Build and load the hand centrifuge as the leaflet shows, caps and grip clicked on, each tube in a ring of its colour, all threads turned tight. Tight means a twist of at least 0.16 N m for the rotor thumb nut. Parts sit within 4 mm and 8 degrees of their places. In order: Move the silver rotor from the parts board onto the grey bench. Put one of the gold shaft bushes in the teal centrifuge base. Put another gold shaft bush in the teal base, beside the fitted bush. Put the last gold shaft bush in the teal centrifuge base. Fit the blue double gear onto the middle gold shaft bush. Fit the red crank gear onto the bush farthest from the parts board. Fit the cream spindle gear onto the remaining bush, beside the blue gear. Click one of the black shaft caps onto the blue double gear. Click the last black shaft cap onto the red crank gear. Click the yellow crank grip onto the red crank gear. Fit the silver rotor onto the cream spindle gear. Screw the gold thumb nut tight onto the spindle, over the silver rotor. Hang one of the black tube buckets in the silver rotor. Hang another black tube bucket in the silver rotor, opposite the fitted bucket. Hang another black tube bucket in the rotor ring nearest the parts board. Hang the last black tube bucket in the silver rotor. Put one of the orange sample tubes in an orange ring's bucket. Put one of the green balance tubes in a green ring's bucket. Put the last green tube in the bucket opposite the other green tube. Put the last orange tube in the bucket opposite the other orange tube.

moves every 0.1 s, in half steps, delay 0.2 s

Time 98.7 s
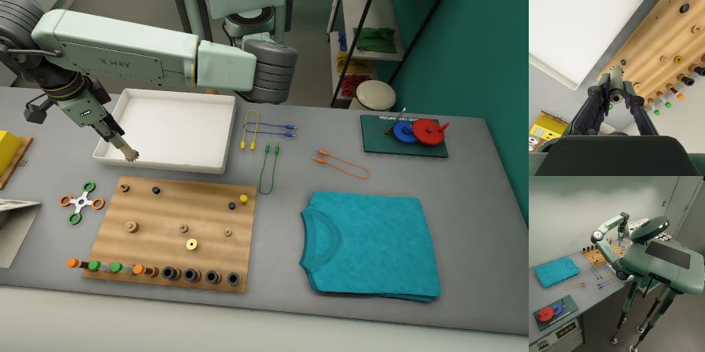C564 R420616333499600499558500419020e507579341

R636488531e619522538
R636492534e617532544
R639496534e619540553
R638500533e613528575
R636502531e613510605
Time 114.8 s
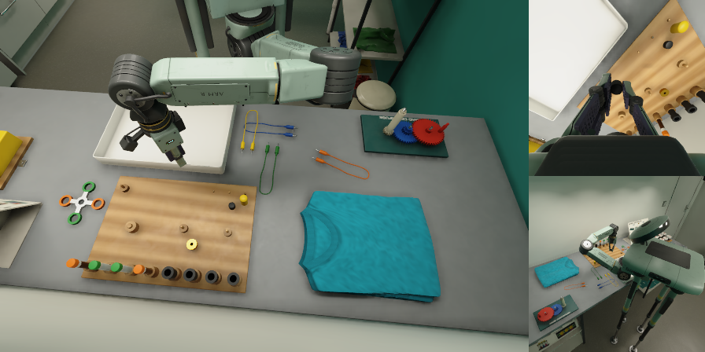C564 R453637333499600499559500419018e539588351

R632488533503502497500e598536586
R633494534e596534603
R635498536501502499500e589520626
R635500536e576502649
R633500534501502499500e558492660
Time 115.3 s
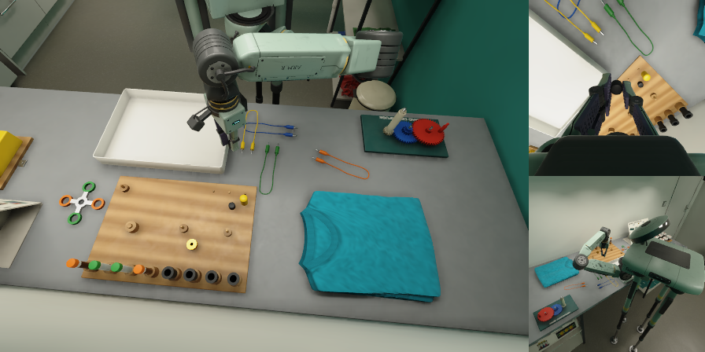C564 R485634341499600500557500418018e566595378

R633500534501504499500e540502652
R632500536e525502652
R635502536501502499500e508492653
R635500536501502499500e496496636
R633500534e486498620
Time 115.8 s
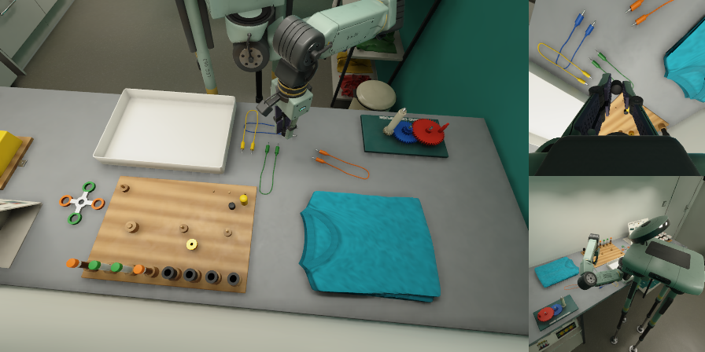C564 R521634351499600500555501417018e575595419

R633502534500502497500e477492609
R632502533e476494589
R636500534500502497500e481506572
R636502534500502500500e477494558
R635502536500502500500e482498543
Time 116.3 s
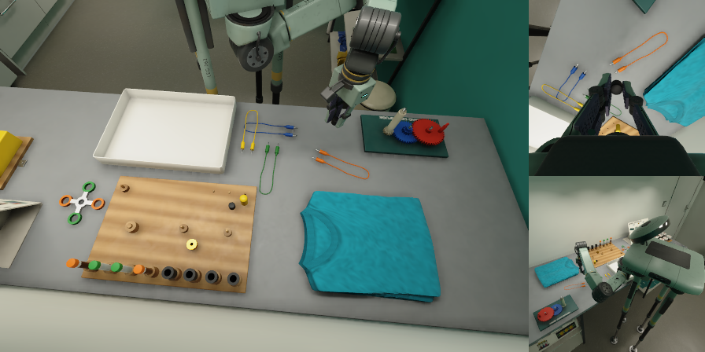C564 R560634361499600500553501416018e571596446

R633500534500502497500e491508527
R635502536500502497500e488492519
R638504535e492488509
R635502536500502497500e501498496
R632504533
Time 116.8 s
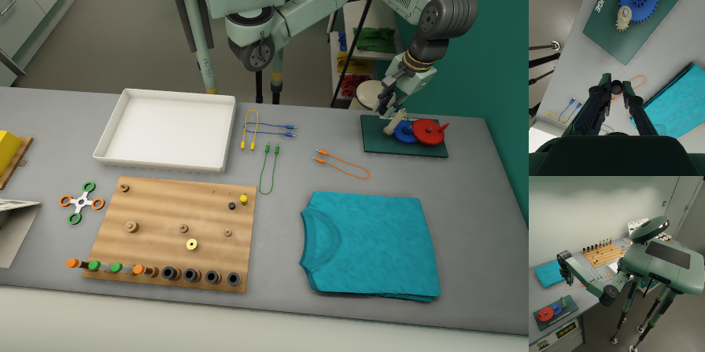C564 R595634370499600500552501415018e568594453

R629510533
R606526529
R575548519
R540576509
R514596502
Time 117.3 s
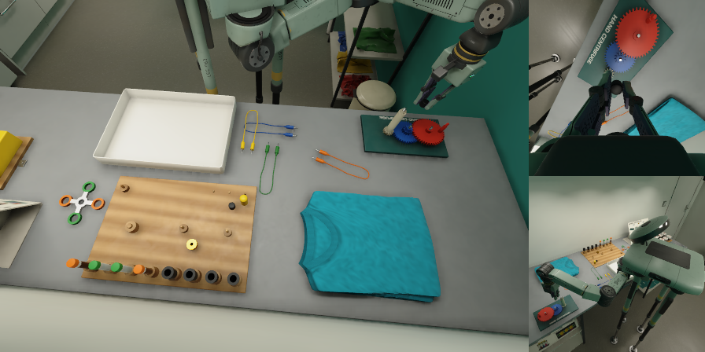C564 R620639377499600500552501414018e571599449

R503590500
R500568500
R500534500
R500512500
hold
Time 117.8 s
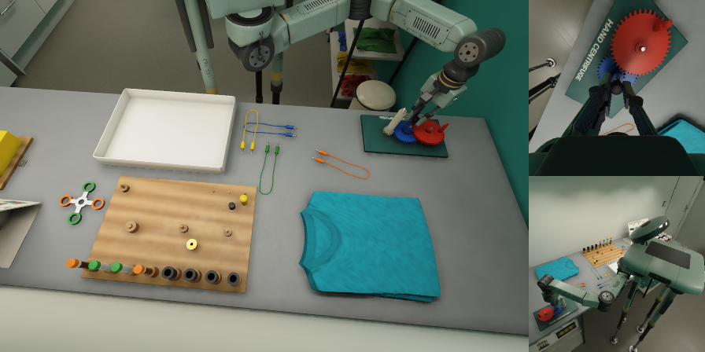C564 R622658377500600500551500414018e572608451

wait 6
R500502500
R503506497
R503510497
R501512499
R500512500
R500512500
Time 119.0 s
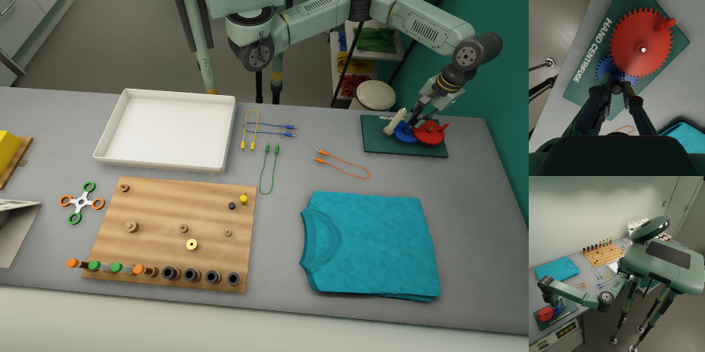C564 R623660377500600500552500414018e573609451

R500512500
R500512500
R500512500
R500510500
R500510500
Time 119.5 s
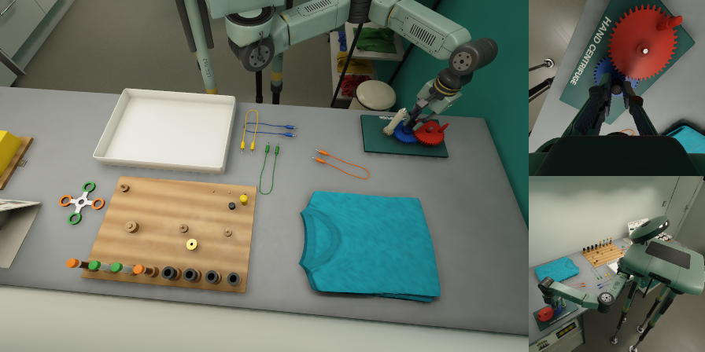C564 R623663377500600500552500414018e573611451

R500512500
R500514500
R500520500
R500524500
R500526500
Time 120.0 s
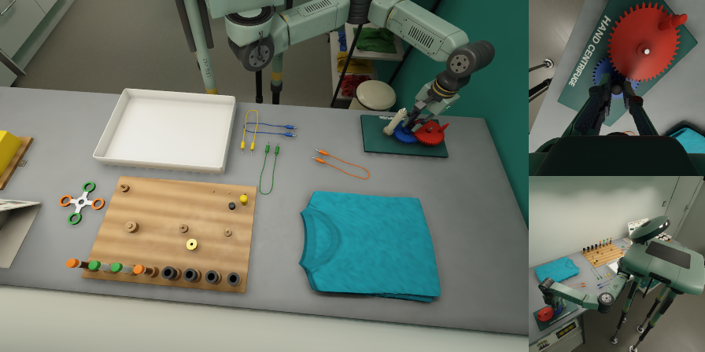C564 R623664377500600500551500414018e573611451

hold
hold
R500510500
R500498500
R500496500
hold
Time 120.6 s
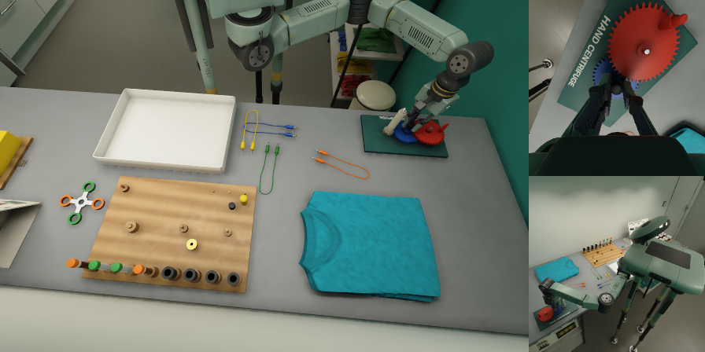C564 R623664377500600500551500414018e573611452

R500494500
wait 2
R500498500500502500513
R500496500
R500474500
R500448500
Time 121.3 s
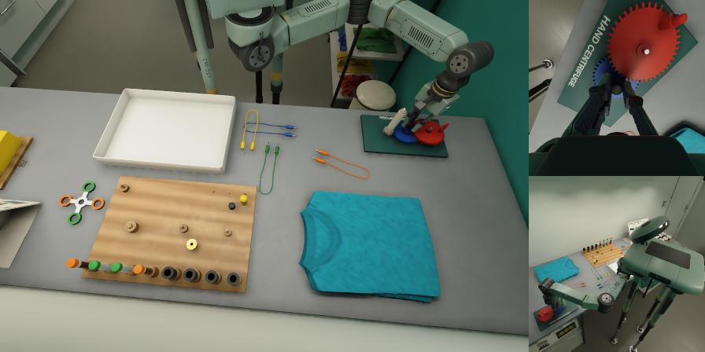C564 R623663377500600500551500414025e573611452

R499414501
R497394500
R487404494
R469426483
R436448469
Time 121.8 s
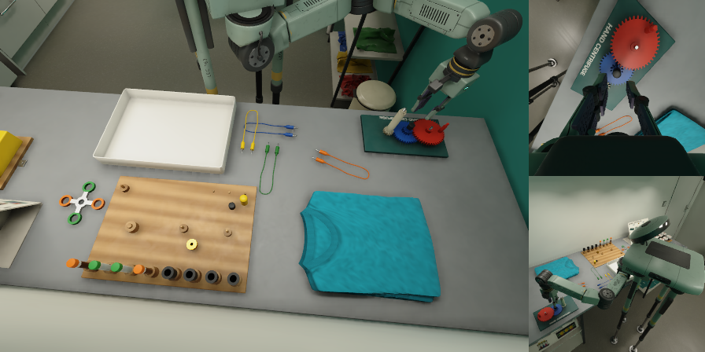C564 R621640376500600500551500414031e571600449

R406470458
R387486449501498501500
R380498445
R378502444
R375502444
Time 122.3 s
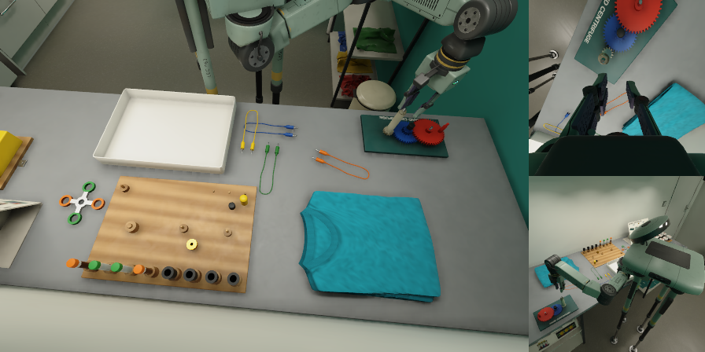C564 R597634365501600501552500414031e569594448

R377500445
R377500445
R380502445
R377502443e511488437
R378502444e514500424
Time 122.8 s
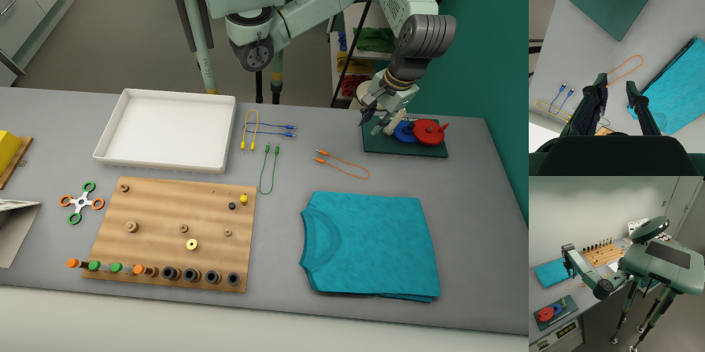C564 R561634349501600501552500414031e570588439

R378502444e508492416
R378500444499498501500e504490406
R378500444e503500395
R380502445e497506387
R380502445e488510379
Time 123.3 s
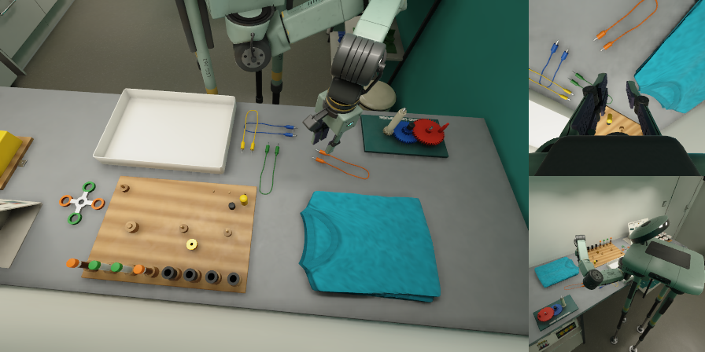C564 R532634336501600501552500415031e572586415

R380504445e474498382
R380510445e465504377
R380518445e458514376
R382528445e449512384
R388544448e442510397
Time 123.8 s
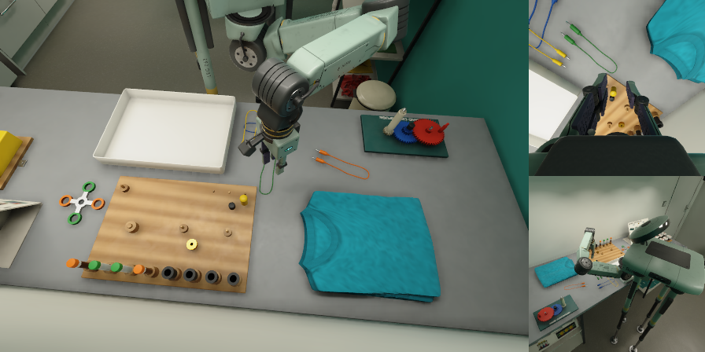C564 R499636321501600501552500415031e564587382

R397562453e447540398
R422584464e462560417
R448596474e477556445
R472588486
R491564495
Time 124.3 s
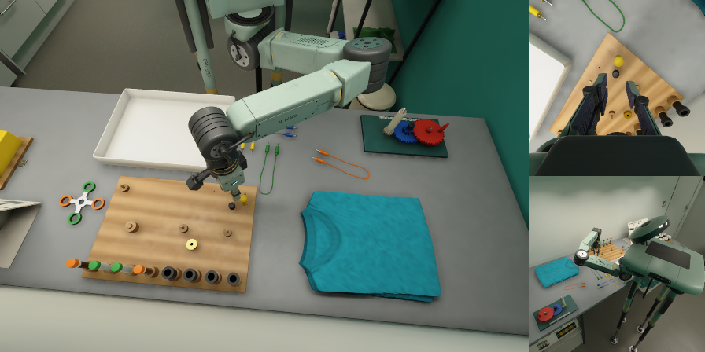C564 R475657310500600501552501415031e552597358

R501536499
R503512500
hold
hold
hold
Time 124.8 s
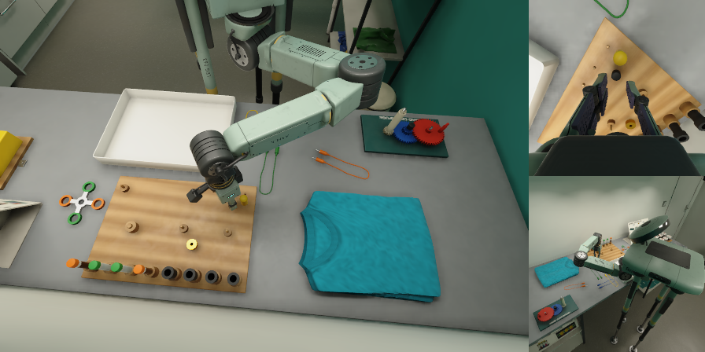C564 R474663310500600500552500415031e552601356

R501518501
R502536504500498500500
R503548503
R501550501
R500540500
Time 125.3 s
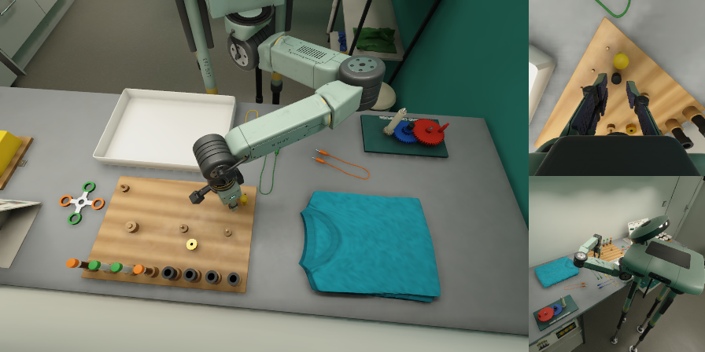C564 R475669311500600500553500415031e553604356

R499526501
R500512500
R500504500
hold
R500500500500500500469
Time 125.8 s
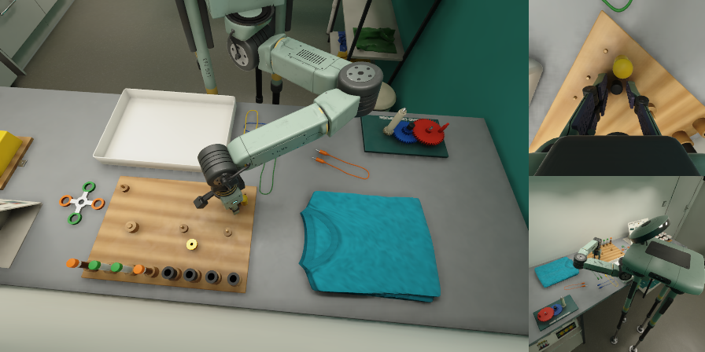C564 R475676311500600500553500415031e553607356

hold
hold
hold
hold
hold
hold
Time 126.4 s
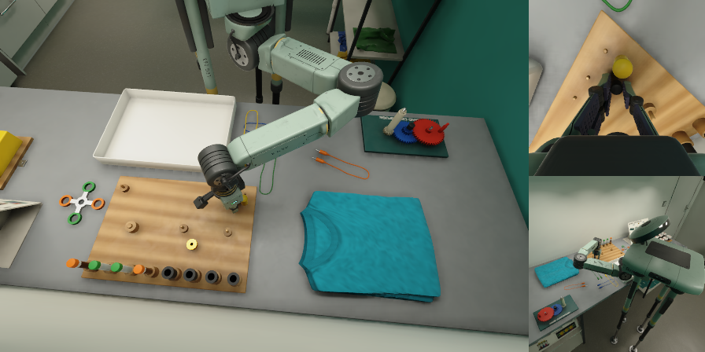C564 R475676311500600500553500415018e553607356

hold
R500498500
R500486500
R500474500
R500480500
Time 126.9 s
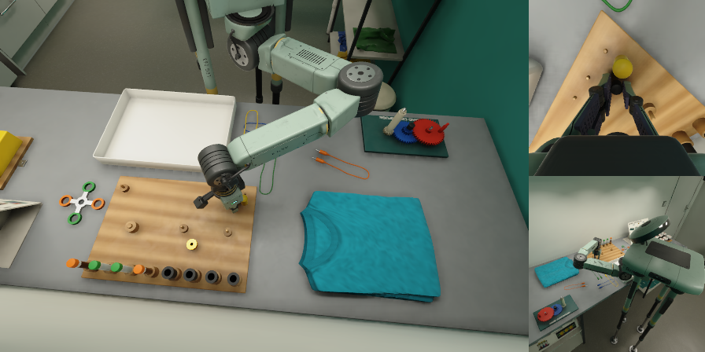C564 R475675311500600500553500415018e553606356

R500492500
hold
R500500500
R500496500
R504474501
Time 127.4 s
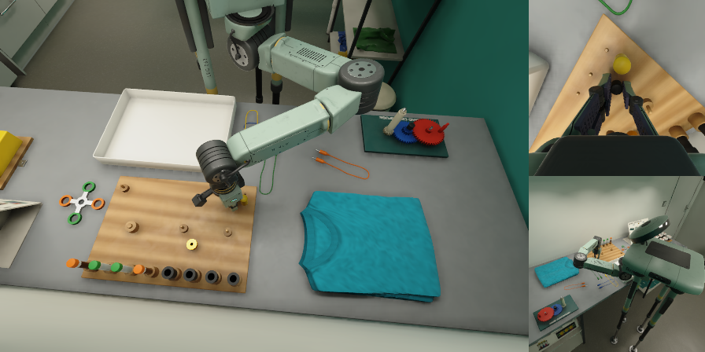C564 R475672311500600500553500415018e553605356

R513448504
R538426515
R567418528
R595434538
R611454544
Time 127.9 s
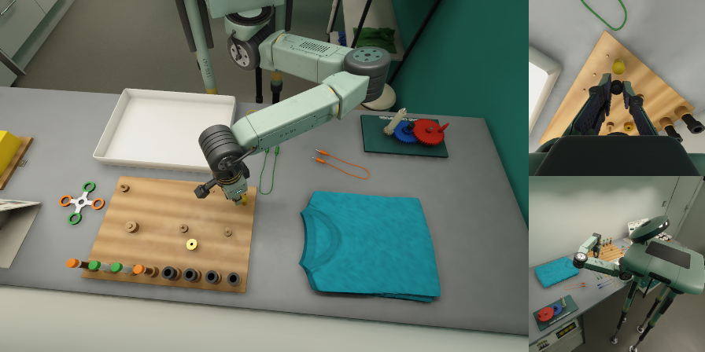C564 R483657314500600500553500415018e558598364

R621470548
R623484549e555520609
R626494549
R629500551
R629502551
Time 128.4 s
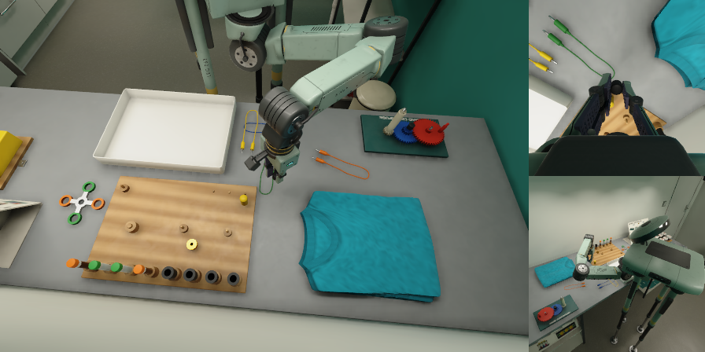C564 R514650326499600500553500415018e574601394

R626502549e513496614
R627502550e503488610
R624500550
R624500550e495506587
R627500550e486484581
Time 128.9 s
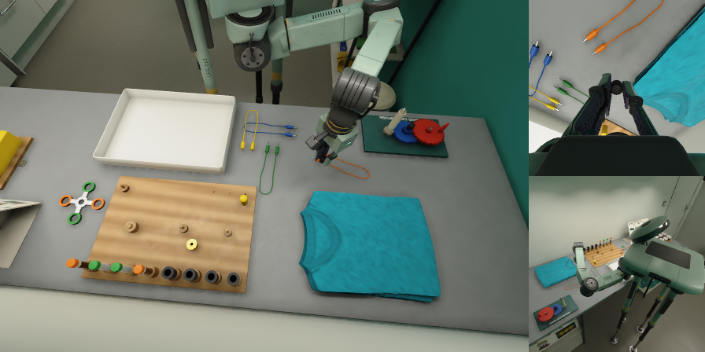C564 R548650339499600500553500415018e578603423

R627500550e485488570
R627500550
R627502550
R626502549
R624502547
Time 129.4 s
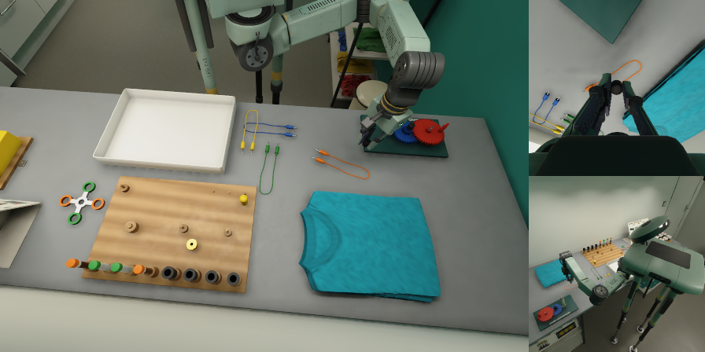C564 R582650353499600500553500415018e575604441

R624502547
R624502547
R627500550
R623500546
R623502546
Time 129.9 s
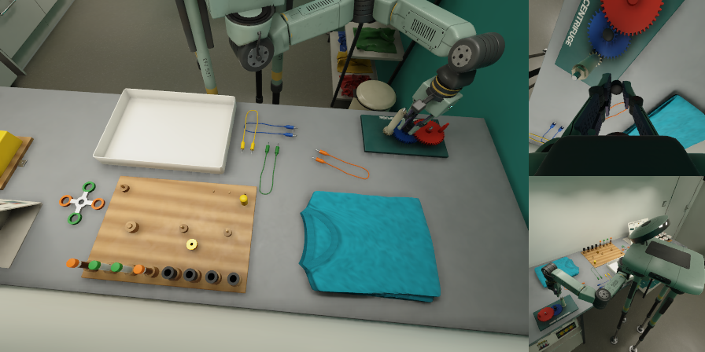C564 R615650366499600500553501415018e574606444

R605514538
R579526528
R543540515
R517546502
R503532497501500499500
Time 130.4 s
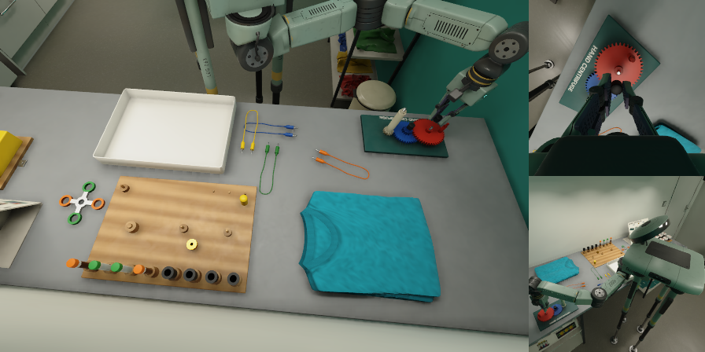C564 R639655376499600500553500415018e576609439

hold
hold
hold
hold
hold
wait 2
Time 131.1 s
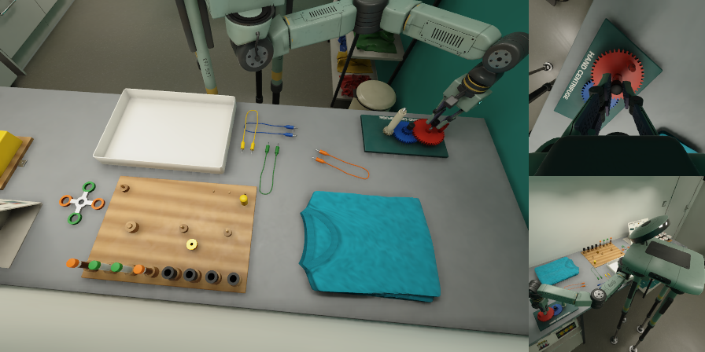C564 R639659375500600501553501415018e577611439

hold
R500504500
R501508499499500499500
R501510499
R501510499
R500512500
R500512500
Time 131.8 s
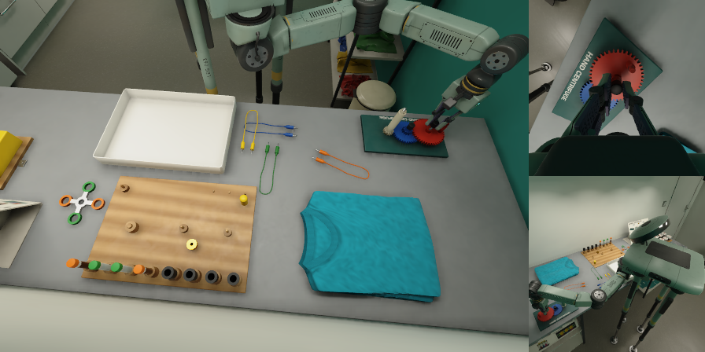C564 R640660375500600500553500415018e577612439

R500512500
R500512500
R500512500
R500510500
R500510500
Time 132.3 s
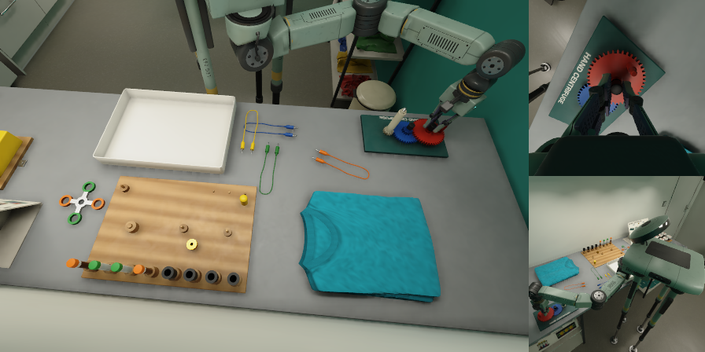C564 R640664375500600500553500415018e577613440

R500514500
R500518500
R500524500
R500526500
R500526500
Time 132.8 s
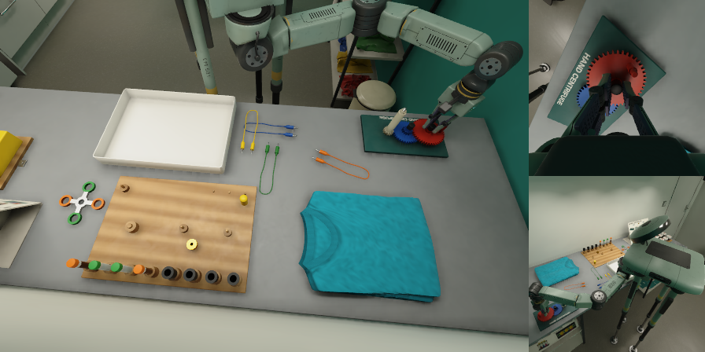C564 R640664375501600500553499415018e577614440

hold
hold
R500510500
R500498500
R500496500
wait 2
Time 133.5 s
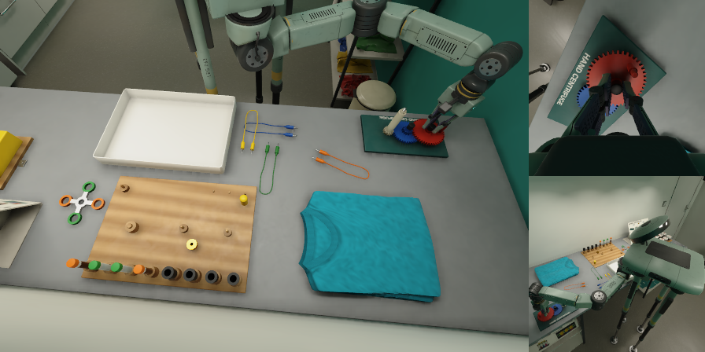C564 R640664375501600500553499415018e577614440

R500498500501500501513
R500496500
R499474499
R496448496
R478420491500498500500
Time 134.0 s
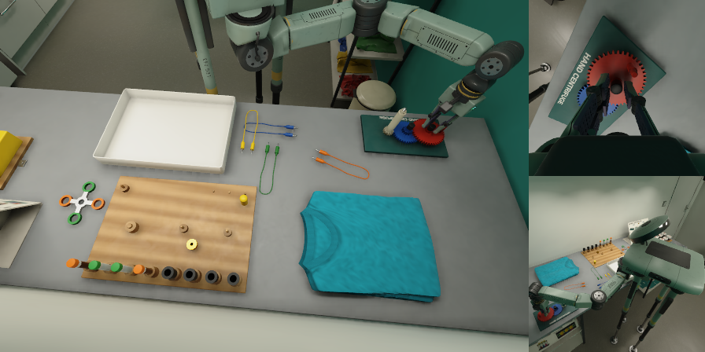C564 R639662375500600500553500415031e577612439

R458408484499496501504
R428418473500494500500e484440512
R403436461500490500500e480440519
R384456455501486501500e481458521
R380474454500484503500e488474513
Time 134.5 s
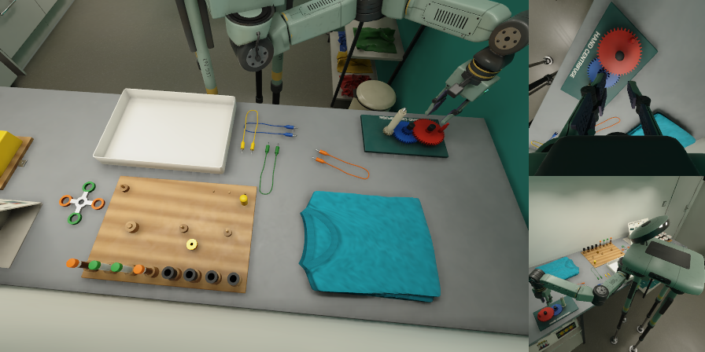C564 R622640368501600500558499419035e573599442

R379488452500484503500e490478508
R377494451500482503500e493478499
R374498448500480503500e498488490
R376502450499478501500e503496481
R376502450499478501500e502488474
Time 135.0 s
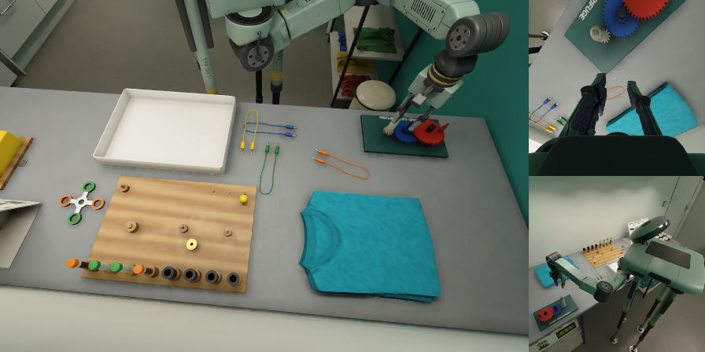C564 R588637355501600500571500430035e571592442

R377500451500478503500
R373500450500478503500
R373500450500478503500e504482445
R376500450497478503500e515508433
R376500450497478503500e512508422
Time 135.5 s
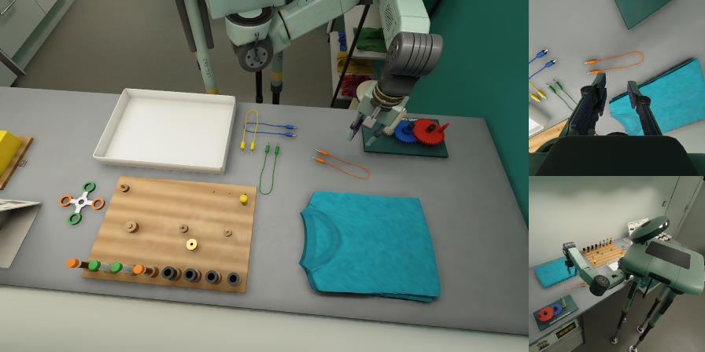C564 R559637343501600501583500444035e571587432

R377502451499478501500e508510408
R376502450500478503500e499502400
R377500451500480503500e493506391
R377500451499480501500e483500388
R376504450499482501500e477510379
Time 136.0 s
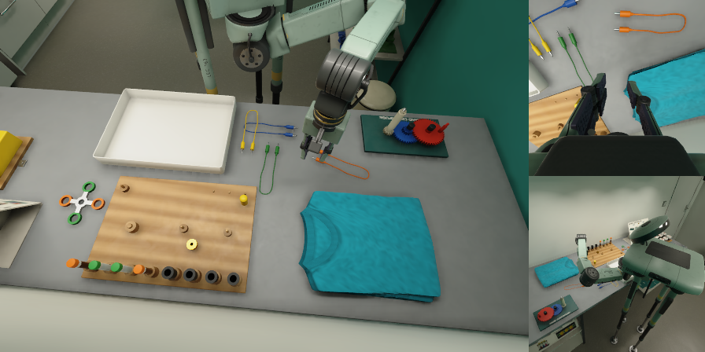C564 R525637330500600501592500461035e572588407

R374508451499484501500e464506379
R377522451499486501500e456512382
R389534453499488501500e455526389
R407558462499490501500e460534407
R436574475
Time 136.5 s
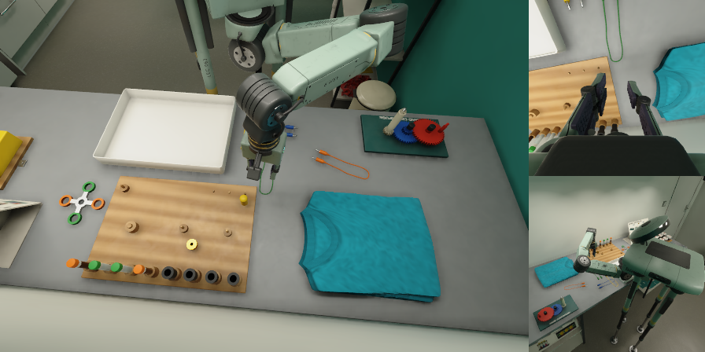C564 R492641318500600500597500475035e562591375

R468572487
R488558495499500501500
R500534500
R503512500
hold
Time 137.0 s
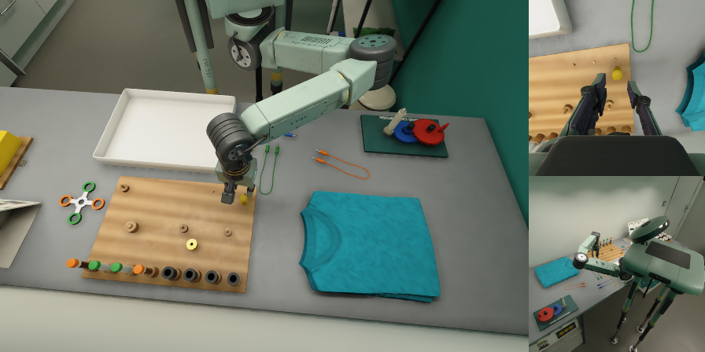C564 R483657314500600500597500477035e558597365

hold
hold
R500520500
R500542500
R501560501
R501566501
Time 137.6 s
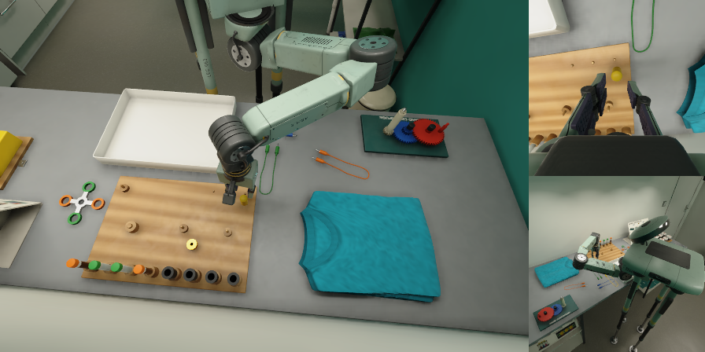C564 R484660314499600500597500477035e559599365

R500554500501500499500
R500534500
R500516500
hold
R500500500
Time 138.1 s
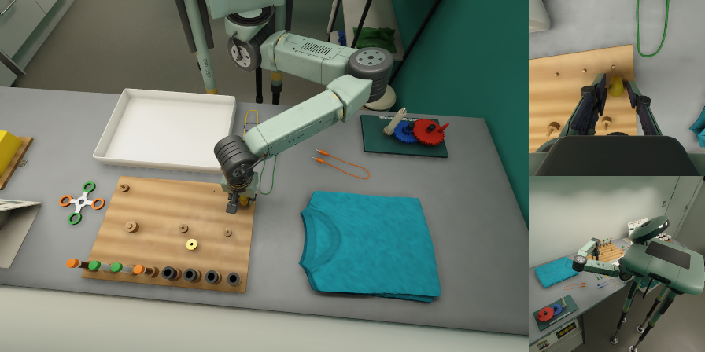C564 R484673314500600501597500477035e559604363

R500500500500500500465
hold
hold
hold
hold
hold
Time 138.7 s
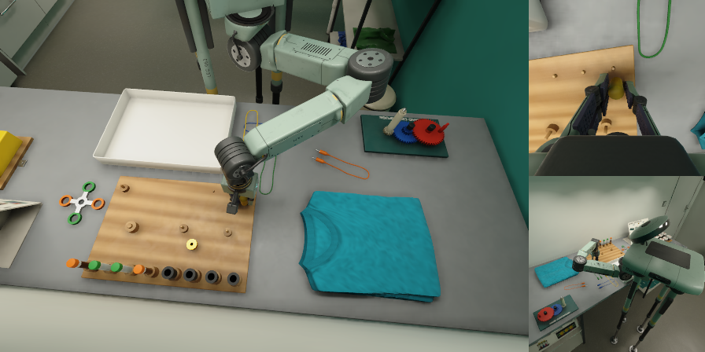C564 R484674314500600501597500477021e559604363

hold
hold
R500498500
R500484500
R500474500
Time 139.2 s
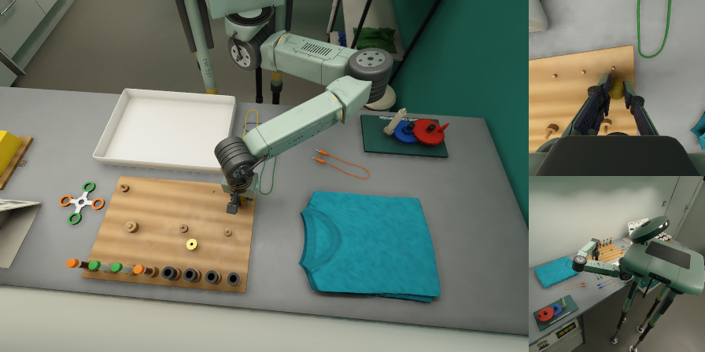C564 R484673314500600501597500477020e559604363

R500480500
hold
hold
R500500500
R500494500
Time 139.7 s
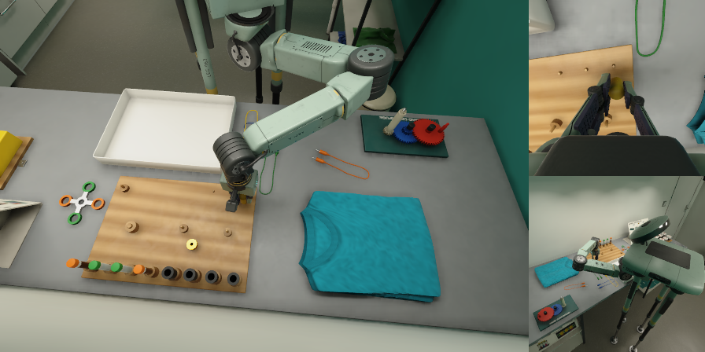C564 R484670314500600501597500477020e559602364

R504472501
R510446504
R533420511
R561406522e531470561
R588420534
